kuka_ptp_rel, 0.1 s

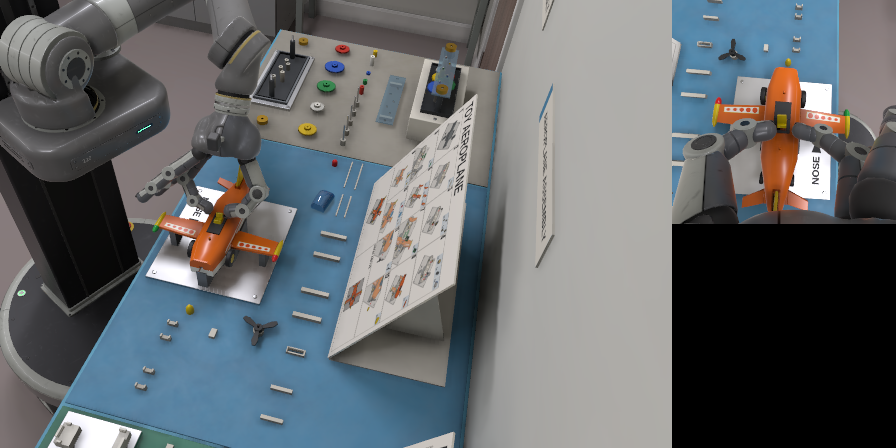R joints -104 89 -102 139 44 78 95, 417 56 94, 27 -48 -83, -87 -49 0, 19, tips 0 -22 158, 30 125 157, 0 20 161, -30 125 157. Torso joints 654. Base. Camera 1006 -385 887, -40 53 -75, 75 66 7

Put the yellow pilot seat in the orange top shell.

GRIP(8.0)
SET_thumb({thumb_x 0.0, thumb_y 3.1, thumb_z -0.5})
SET_middle({middle_x 0.0, middle_y -3.1, middle_z -0.5})
